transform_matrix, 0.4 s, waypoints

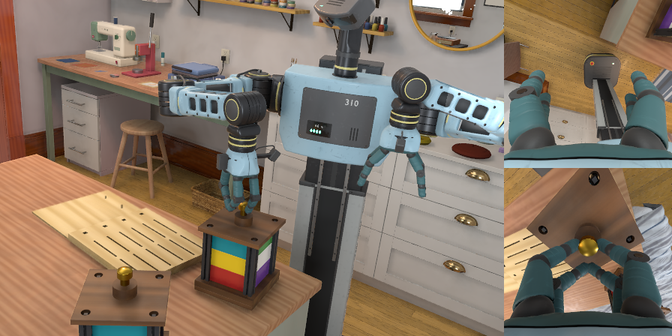R 496 -146 209, 0 0 -100, 74 67 0, 19, tips 19 -17 130, 19 18 131, -19 5 126, -19 -5 126. L 370 169 277, 0 0 -100, 0 -100 0, 112, tips 19 66 131, 19 -66 131, -19 -66 131, -19 66 131. Base. Camera 1513 147 712, -90 -24 -36, -28 96 8
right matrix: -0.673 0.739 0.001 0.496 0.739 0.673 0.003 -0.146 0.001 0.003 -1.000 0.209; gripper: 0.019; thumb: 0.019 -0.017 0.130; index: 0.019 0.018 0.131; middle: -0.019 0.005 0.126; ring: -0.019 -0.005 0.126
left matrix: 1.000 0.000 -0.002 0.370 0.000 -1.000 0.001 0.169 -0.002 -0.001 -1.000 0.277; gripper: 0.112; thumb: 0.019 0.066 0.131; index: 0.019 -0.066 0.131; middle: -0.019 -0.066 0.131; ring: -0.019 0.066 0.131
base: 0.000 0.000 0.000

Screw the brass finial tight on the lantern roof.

right matrix: -0.103 0.995 0.002 0.486 0.995 0.103 0.001 -0.151 0.001 0.002 -1.000 0.209; gripper: 0.004; thumb: 0.019 0.014 0.113; index: 0.019 -0.025 0.101; middle: -0.019 -0.025 0.103; ring: -0.019 0.025 0.103
left matrix: 1.000 0.000 -0.001 0.370 0.000 -1.000 0.001 0.169 -0.001 -0.001 -1.000 0.277
